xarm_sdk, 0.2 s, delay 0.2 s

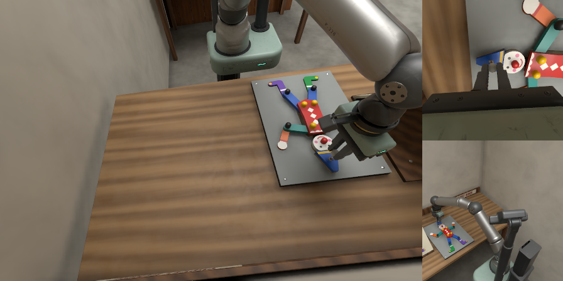R 664 160 71, -1 0 -100, -99 -14 1, 15. Camera 853 -127 517, -51 -3 -86, 10 99 -9
arm.set_servo_cartesian([663.6, 160.3, 71.1, 179.6, 0.1, -82.1])
arm.set_gripper_position(114)

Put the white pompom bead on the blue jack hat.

arm.set_servo_cartesian([666.4, 162.5, 64.1, 179.8, 0.1, -82.1])
arm.set_gripper_position(0)
